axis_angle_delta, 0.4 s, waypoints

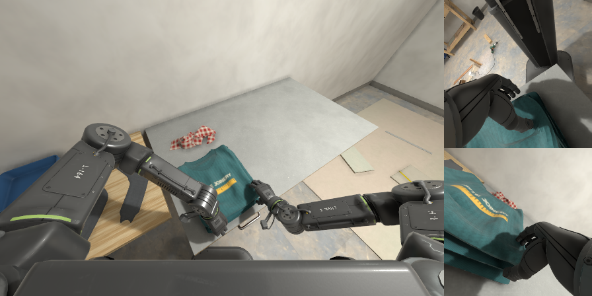R 371 -144 860, 30 19 -93, 87 34 35, 56, tips 12 5 104, 17 74 105, 3 73 105, -10 73 103, -23 75 92. L 253 38 860, 30 20 -93, 71 61 35, 55, tips 13 -5 105, 17 -73 106, 3 -73 105, -10 -74 102, -23 -75 91. Base. Head 0 52. Camera 128 -1 1500, 61 0 -79, 0 -100 0

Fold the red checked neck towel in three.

right position: 0.0 -3.0 11.8; rotation: -0.56 0.83 0.02 15.1; gripper: 5.6; thumb: 0.0 0.0 0.0; index: 0.0 0.0 0.0; middle: 0.0 0.0 0.0; ring: 0.0 0.0 0.0; little: 0.1 0.0 0.0
left position: -2.3 0.9 11.9; rotation: -0.53 0.52 0.67 20.5; gripper: 5.6; thumb: 0.0 0.0 0.0; index: 0.0 0.0 0.0; middle: 0.0 0.0 0.0; ring: 0.0 0.0 0.0; little: 0.0 0.0 0.0
base: 0.0 0.0 0.0
